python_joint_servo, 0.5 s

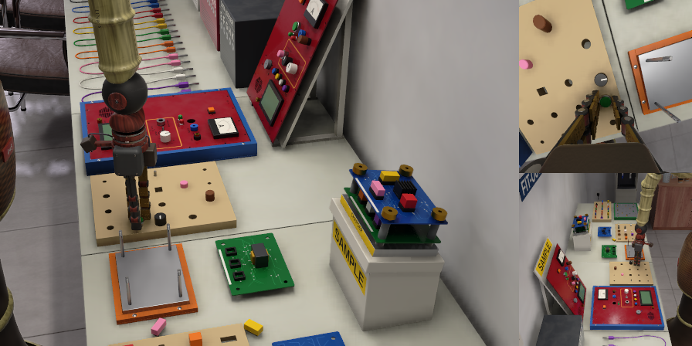R joints 9 38 34 103 1 4 -10, 468 -68 861, 0 0 -100, 0 -100 0, 24. Torso joints 414. Base. Camera 736 -1279 1744, -2 84 -54, 100 3 1
arm.servo_j([0.158, 0.665, 0.596, 1.803, 0.022, 0.069, -0.179])
arm.gripper.move(0.024)
torso.move(0.414)
base.move(0.000, 0.000, 0.000)

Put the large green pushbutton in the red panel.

arm.servo_j([0.124, 0.491, 0.552, 1.913, 0.008, 0.177, -0.131])
arm.gripper.move(0.000)
